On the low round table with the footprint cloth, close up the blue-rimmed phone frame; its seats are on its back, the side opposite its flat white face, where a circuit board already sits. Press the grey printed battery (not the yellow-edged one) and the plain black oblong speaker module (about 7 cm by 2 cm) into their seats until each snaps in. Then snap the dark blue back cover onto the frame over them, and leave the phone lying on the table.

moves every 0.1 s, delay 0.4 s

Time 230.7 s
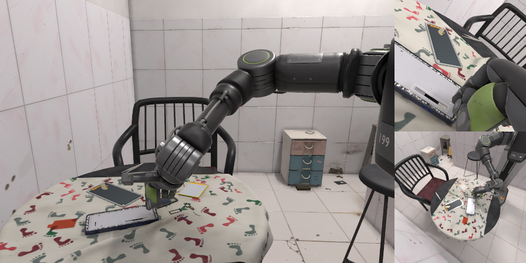C515 R472585401482598509474486596000t523546577i521554610m506550571r488546564l473543558e535509422

hold
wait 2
R500501499
R500503499
R500504499
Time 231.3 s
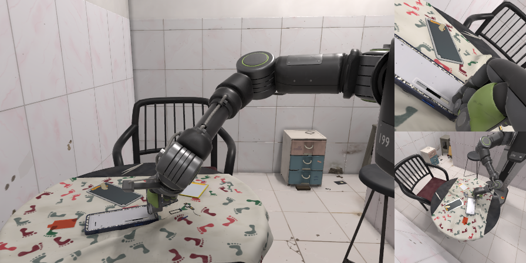C515 R472587401483598510474486596000t523546577i521554610m506550571r488546564l473543558e535509421

R501503499
hold
R501500499
hold
R501500499
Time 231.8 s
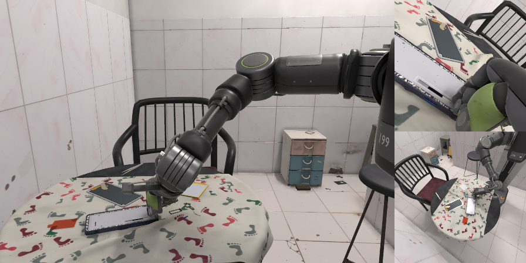C515 R472588401483598510474486596000t523546577i521554610m506550571r488546564l473543558e535510421

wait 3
R500499499i500499500
hold
hold
R501500499
hold
R501500499
R501501499
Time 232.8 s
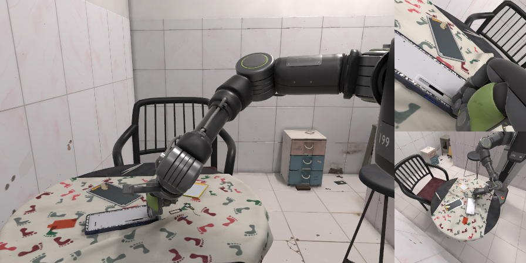C515 R472589400483598510474486596000t523546576i521553610m506550571r488546564l473543558e535510421

hold
hold
hold
hold
R501500498
